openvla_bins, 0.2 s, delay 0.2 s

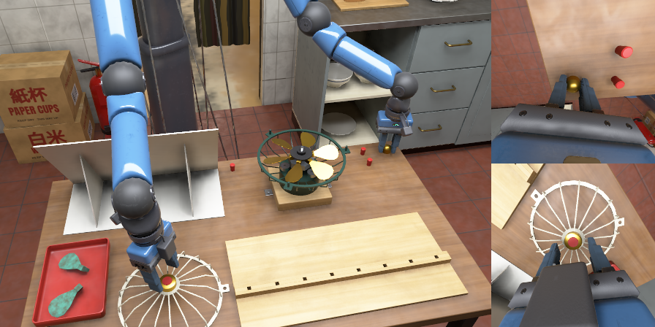R -175 237 953, 13 77 62, -40 61 -68, 56. L 439 -50 1378, 1 74 67, -99 -7 8, 27. Base. Camera 901, -1 -75 -67

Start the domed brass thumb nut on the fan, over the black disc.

128 128 128 128 128 128 152 115 113 104 128 126 126 1 128 128 128
